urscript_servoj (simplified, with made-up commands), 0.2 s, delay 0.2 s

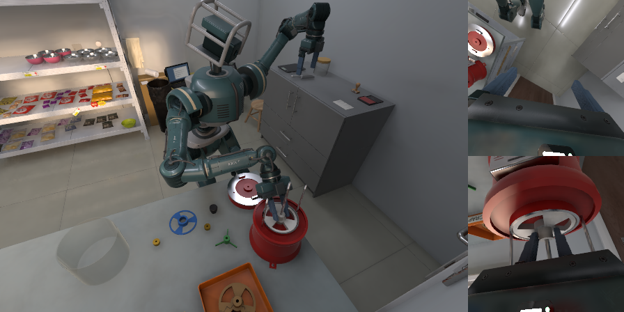R joints 77 43 -74 101 41 -89 75, 595 -243 153, 62 -25 -74, 37 93 -1, 32. L joints -8 134 47 98 -38 108 -140, 318 270 441, 0 0 -100, 0 100 0, 110. Torso joints 341. Base. Camera 763 -653 775, -52 54 -66, 72 70 1
right: servoj([1.3384, 0.7485, -1.2914, 1.7647, 0.7114, -1.5488, 1.3145])
right: rq_move(181)
left: servoj([-0.1407, 2.3459, 0.8195, 1.7174, -0.6639, 1.8917, -2.4427])
left: rq_move(0)
set_torso([0.341])
set_base([0.000, 0.000, 0.0000])

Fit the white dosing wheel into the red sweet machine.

right: servoj([1.3450, 0.7520, -1.2865, 1.7828, 0.7190, -1.5670, 1.3178])
right: rq_move(162)
set_base([0.000, 0.000, 0.0001])
